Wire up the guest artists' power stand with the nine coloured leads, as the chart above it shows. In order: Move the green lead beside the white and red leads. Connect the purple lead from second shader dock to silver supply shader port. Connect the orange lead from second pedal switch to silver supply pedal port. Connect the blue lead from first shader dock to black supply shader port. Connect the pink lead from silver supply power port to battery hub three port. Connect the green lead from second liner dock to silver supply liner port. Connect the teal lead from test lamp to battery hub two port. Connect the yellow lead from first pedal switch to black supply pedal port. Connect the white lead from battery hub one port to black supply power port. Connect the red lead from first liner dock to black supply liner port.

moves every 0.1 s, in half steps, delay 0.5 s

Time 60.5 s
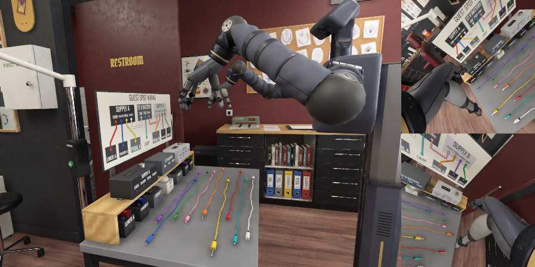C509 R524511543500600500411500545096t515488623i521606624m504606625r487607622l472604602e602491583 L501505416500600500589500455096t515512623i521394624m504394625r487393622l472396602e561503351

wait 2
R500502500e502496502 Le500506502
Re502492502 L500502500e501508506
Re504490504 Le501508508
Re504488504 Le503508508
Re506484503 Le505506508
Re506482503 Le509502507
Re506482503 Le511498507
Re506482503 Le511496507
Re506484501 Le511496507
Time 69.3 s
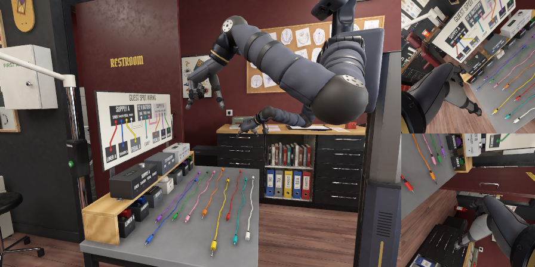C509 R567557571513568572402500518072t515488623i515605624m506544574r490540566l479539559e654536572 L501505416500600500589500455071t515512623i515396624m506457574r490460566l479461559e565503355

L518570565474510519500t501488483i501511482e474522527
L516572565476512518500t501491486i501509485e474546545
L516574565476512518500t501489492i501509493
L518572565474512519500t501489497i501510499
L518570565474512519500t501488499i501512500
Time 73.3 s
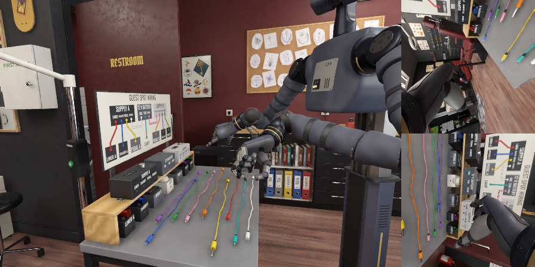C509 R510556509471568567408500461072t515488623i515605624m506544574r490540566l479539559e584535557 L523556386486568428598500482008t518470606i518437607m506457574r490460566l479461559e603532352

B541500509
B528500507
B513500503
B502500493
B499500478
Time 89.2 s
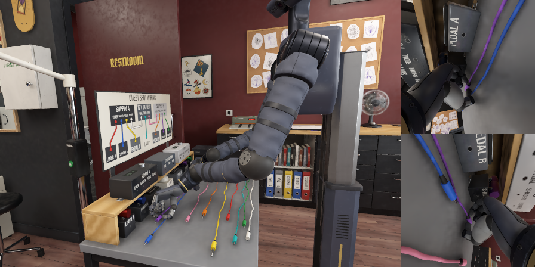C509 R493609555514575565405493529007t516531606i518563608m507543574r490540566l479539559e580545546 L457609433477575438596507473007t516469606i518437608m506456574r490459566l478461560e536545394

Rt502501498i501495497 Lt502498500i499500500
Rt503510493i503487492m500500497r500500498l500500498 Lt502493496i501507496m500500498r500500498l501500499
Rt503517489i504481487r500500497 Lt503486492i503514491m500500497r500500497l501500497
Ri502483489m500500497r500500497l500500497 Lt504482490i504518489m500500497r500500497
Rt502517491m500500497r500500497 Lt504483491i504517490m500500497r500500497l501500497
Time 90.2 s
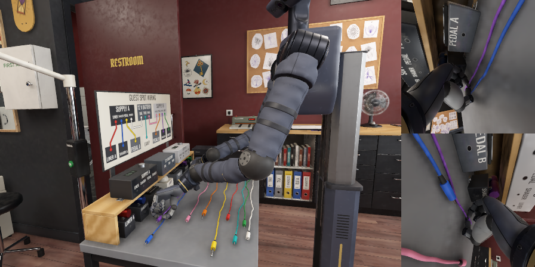C509 R493609555514575565405493529000t517535606i520557607m507543571r490540563l479539557e580545546 L457609433476575438596508473001t516466606i519443608m507456571r490460563l479461557e536545394

R500496498t502511494l500501498 L502498500t503489494m500500497l500499498e495498493
R502490496500498500500i501488493m500501498 L506492503i500511494
R500480496500494500500t502509495i501490494r499501499l500501499 L513480512500506500500t502490495m500499498r499499498l500499499
R500476496500488500500t501505498i501494497l500501499 L521466523498514500500t501492496i497508495l500499499
R501480494502476500500t501503498i501496497m500501499r500501499e516486534 L534460538498524502500t501495498i498505497m500499499r500499499
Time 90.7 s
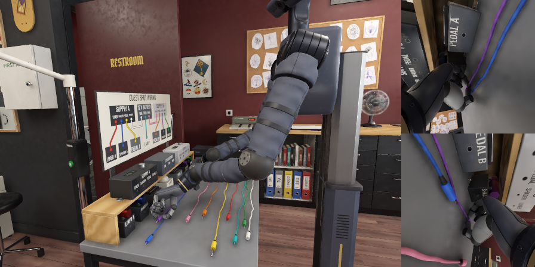C509 R493609555514575565405493529000t517535606i519557608m507543566r490540559l479540553e580545546 L457609433477575438596507473001t516465606i519443608m507456566r490460559l479461553e536545394

R500488496504468500500i501496498r500502499 L540462551498530502500t501496499i499504498r500499500l500499500
R499492496504464500500 L541462556496534501500t501496498m500500501
R497494496502464498500t500504498l500499500 L541464558496536501500r500500501l500500501
R497494496502464498500 L541464556498538502500m500501502
R497492496502464500500 L541464556498538502500r500500501l501501501e494492483
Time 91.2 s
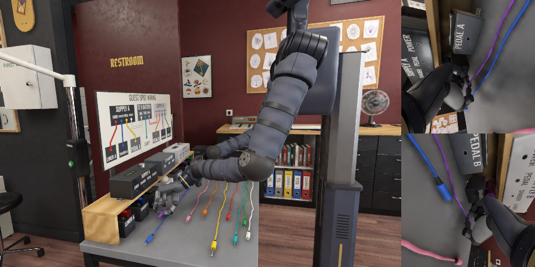C509 R493605554510575565403493523001t517534606i518557608m507544563r490541556l478542551e583544550 L460603437473575440594507466001t517466606i519443608m507455563r490458556l478459551e537545390

R499492496502462500500 L543462556498536500500r500500501
R496492498502462500500 L541462556498536500500t500496498
R496494500504464500500 L541464558498536502500
R496494498504464500500 L541464556496536501500m500500501l500500501
R496494498502464498500 L544466554496536501500
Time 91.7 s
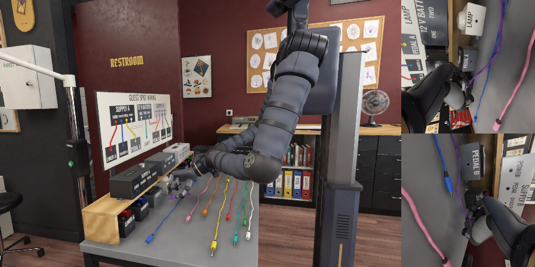C509 R492603553488573567401493490002t518534606i519557608m507545562r490543556l478542551e588539561 L470593452453573450578507437002t517466607i518443608m507456564r490458557l478459552e538544385

R496492498502464498500 L546466554498536502500e482490500
R496492498502464500500t500505498i501495497 L546468554498536500500
R496492498502462500500t500504498 L546470554498536500500
R496492500502462500500 L548470554498536502500
R496492500502464500500 L548468554498538502500
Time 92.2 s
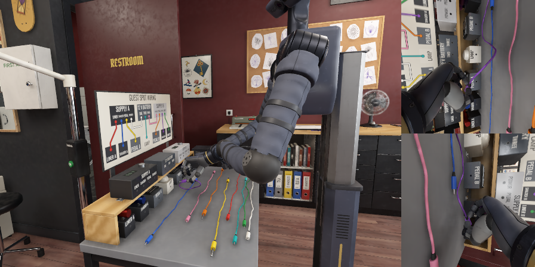C509 R490601552464571561411494454002t518534606i519557608m507545562r490543556l478542551e591532570 L482582469437570468549505413001t517466606i518443608m507456565r490458558l478459553e536543384

R496494500502464500500i500496498 L546468554498538500500
R494494499504464500500 L546470554498536500500t500496498
R494494499504464499500i501495498 L544470554498536500500
R494492499502464498500i501496498 L536472553498536502500e459480525
R494492501502464498500i501495497 L510482552498534502500i501505497e451472524
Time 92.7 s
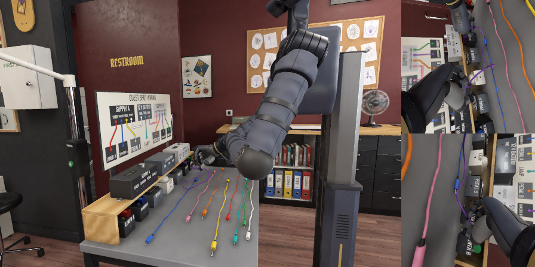C509 R488599551447569549430496429002t518534606i519557608m507545562r490543556l478542551e591524577 L493575483429569487521504402001t517466606i518443608m507456566r490458558l478459553e531541386

R494494499502464500500 L481492552498532500500
R492496503502472500500 L455502551498522500500t500495498m500500499l500500499
R490500503502482498500i501496498 L444508547500512500500t500494497i501506496m500499498r500499499l500499499
R492502501 L445508539i502507496r500499498l500499498
R496502500m500500501 L452508530500502498500t501493497i502508496
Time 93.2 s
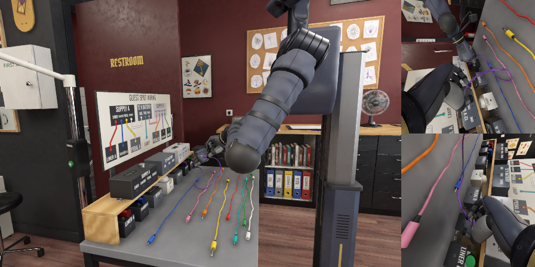C509 R486597550433568529460499408002t517534606i519557608m507545562r490543556l478542551e587517582 L504567500427568512485501401001t516466606i518443608m507456566r490458558l478459553e522537392

L466506518t501494497i501507496m500500499
L477504507t501496498i500504497
Li500504498m500500501l501500501
Lt501497499r500501501
L500500500
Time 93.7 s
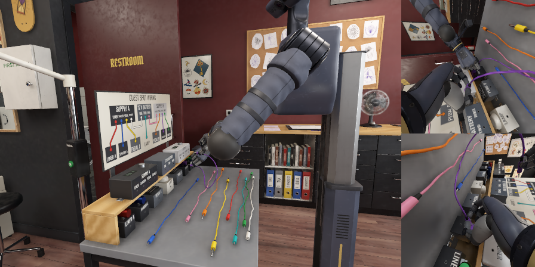C509 R484597550429568519474500403002t517534606i519557608m507545562r490543556l478542551e583515583 L492568511429568519474500403002t516466606i519444608m507455564r490457557l478458551e513530400

Lm500501501l500501501
hold
hold
R498506500498500498500
R498514500497498492500 Lm500500501r500500501
